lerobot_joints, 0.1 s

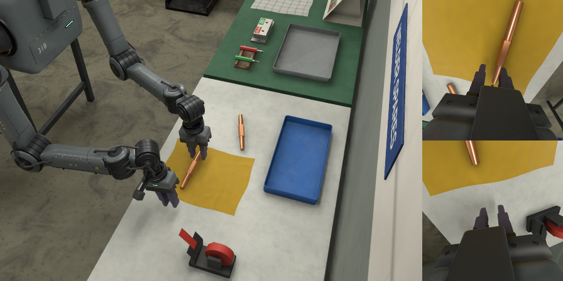R joints 5 2 -6 98 -24 -88 -59, 499 -183 909, 26 0 -97, 97 0 26, 24. L joints 18 -6 -26 80 -5 -95 -56, 510 29 908, 9 1 -100, -100 -4 -9, 30. Torso joints 556. Base. Camera 877 -824 1976, -24 64 -73, 94 35 -1
{"right_j1.pos": 4.7, "right_j2.pos": 2.1, "right_j3.pos": -6.4, "right_j4.pos": 98.4, "right_j5.pos": -24.3, "right_j6.pos": -87.6, "right_j7.pos": -58.9, "right_grip.pos": 25, "left_j1.pos": 18.2, "left_j2.pos": -6.4, "left_j3.pos": -25.7, "left_j4.pos": 80.2, "left_j5.pos": -5.0, "left_j6.pos": -95.0, "left_j7.pos": -56.2, "left_grip.pos": 32, "t1.pos": 555.8, "forward.pos": 0.0, "left.pos": 0.0, "turn_left.pos": 0.0}

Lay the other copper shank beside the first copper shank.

{"right_j1.pos": 4.7, "right_j2.pos": 2.2, "right_j3.pos": -6.4, "right_j4.pos": 98.4, "right_j5.pos": -24.3, "right_j6.pos": -87.6, "right_j7.pos": -58.9, "right_grip.pos": 25, "left_j1.pos": 18.6, "left_j2.pos": -4.6, "left_j3.pos": -21.0, "left_j4.pos": 81.5, "left_j5.pos": -5.2, "left_j6.pos": -94.9, "left_j7.pos": -57.0, "left_grip.pos": 54, "t1.pos": 555.8, "forward.pos": 0.0, "left.pos": 0.0, "turn_left.pos": 0.0}
